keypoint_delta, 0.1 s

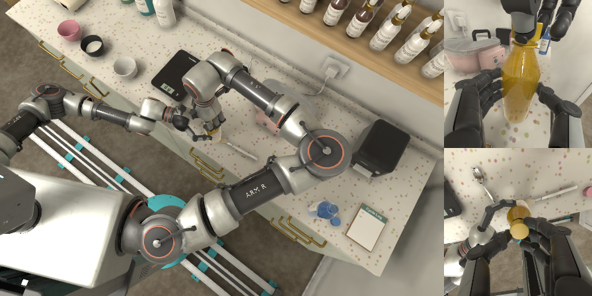R -64 764 340, 0 100 0, 69 0 -73, 22, tips 0 -17 144, 23 18 146, 0 22 146, -23 9 143. L -60 857 346, 95 17 -28, -28 -1 -96, 52, tips 0 37 144, 23 -32 147, 0 -33 147, -23 -33 146. Base. Camera 938, -2 95 30, 100 2 0

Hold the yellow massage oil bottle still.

R499501504520500495479500505t500522490i500487496m500482494r500498499 L499500500505499514497499486t500472492i500515497m500516497r500516497 B500500500
